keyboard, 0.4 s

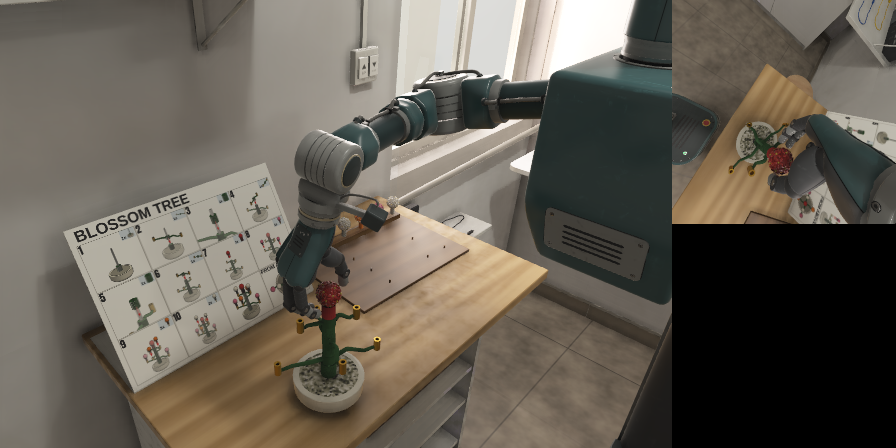R -11 488 627, 32 88 35, -72 46 -52, 49, tips 15 15 124, 24 78 125, 7 79 125, -10 40 66, -22 39 59. Camera 703, 0 50 87, 100 -1 0

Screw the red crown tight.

> d2 q48
